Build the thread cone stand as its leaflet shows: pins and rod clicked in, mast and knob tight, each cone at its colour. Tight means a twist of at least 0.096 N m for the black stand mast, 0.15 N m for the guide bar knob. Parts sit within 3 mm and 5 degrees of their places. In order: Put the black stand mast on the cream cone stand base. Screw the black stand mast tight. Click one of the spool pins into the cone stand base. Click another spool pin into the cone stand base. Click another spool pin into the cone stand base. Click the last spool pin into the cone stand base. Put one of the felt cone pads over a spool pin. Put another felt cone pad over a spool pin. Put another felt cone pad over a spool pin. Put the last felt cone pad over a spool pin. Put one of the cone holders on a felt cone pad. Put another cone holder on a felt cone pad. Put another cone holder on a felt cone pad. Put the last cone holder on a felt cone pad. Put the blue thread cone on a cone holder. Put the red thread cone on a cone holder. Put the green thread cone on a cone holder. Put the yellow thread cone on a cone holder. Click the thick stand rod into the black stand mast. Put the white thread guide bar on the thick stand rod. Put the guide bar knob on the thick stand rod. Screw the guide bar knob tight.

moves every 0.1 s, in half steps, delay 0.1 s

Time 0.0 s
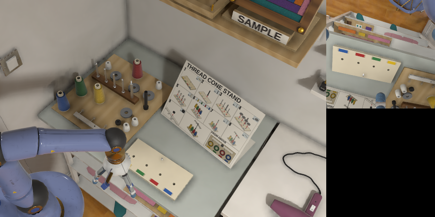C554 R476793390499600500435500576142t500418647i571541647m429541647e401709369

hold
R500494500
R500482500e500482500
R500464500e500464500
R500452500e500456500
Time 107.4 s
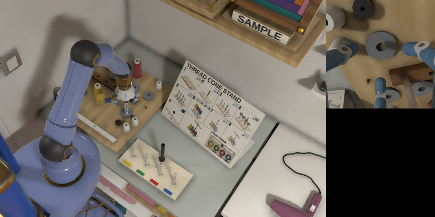C554 R474841502500600500486500599067t500458646i536521646m464521646e450713461

R498542499
R500534500
R500524500
R500512500
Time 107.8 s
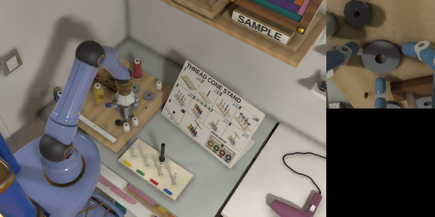C554 R474850502500600500486500599067t500458646i536521646m464521646e452718465

R500504500
hold
hold
R500504500t500505500i496498500m504498500
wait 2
Rt500505500i496498500m504498500
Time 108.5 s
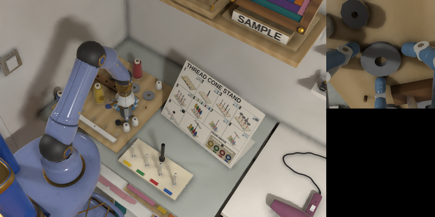C554 R474851502500600500486500599063t500460646i534520646m466520646e453719466

Rt500505500i497498500m504498500
Rt500505500i497498500m504498500
Rt500505500i497498500m504498500
Rt500505500i497498500m504498500
Rt500505500i501500500m499500500
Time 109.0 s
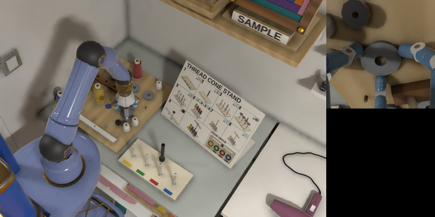C554 R474851502500600500486500599055t500464647i531518646m469518647e453719466

Rt500503499i497498499m503498499
Rt500506498i494496498m507496498
R499504502
R500490500i494497499
R501472498
R507448488500498500500
R515432474500496500500
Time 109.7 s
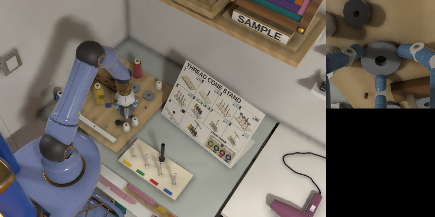C554 R474848502500600500486500599053t500465646i530518646m471517646e452717464

R528428453500494500500
R537432435499494502500
R543440427499494502500
R547448422498492499500
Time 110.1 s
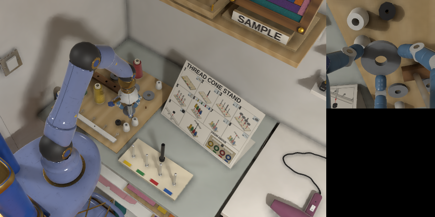C554 R479834493500600501483499598053t500465646i530518646m471517646e451707451

R550454417498492499500
R550460415498492499500
R553464414498494499500
R552468411497494501500
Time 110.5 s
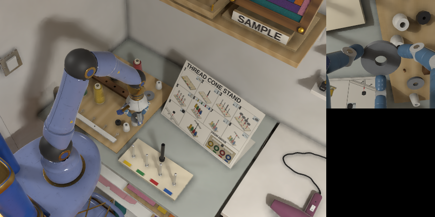C554 R490823475500600501477499597053t500465646i530518646m471517646e450700437

R552472411497494501500
R554474412498494499500
R554478412498494499500
R553482409498492499500
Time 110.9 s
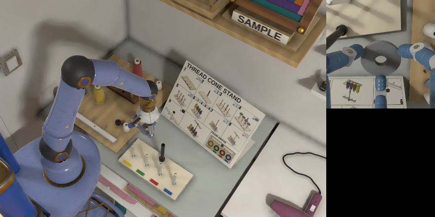C554 R501817456500600500472499596053t500465646i530518646m471517646e450698427

R553486407498492499500
R553488407498494499500
R554492410498494499500
R554498410500494500500
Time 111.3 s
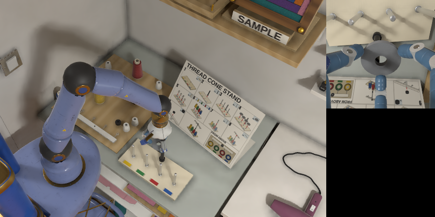C554 R513814436500600500467500594053t500465646i530518646m471517646e453698421

R552508411500494500500
R548516416498494499500
R538526434498494499500
R527532455e535520495
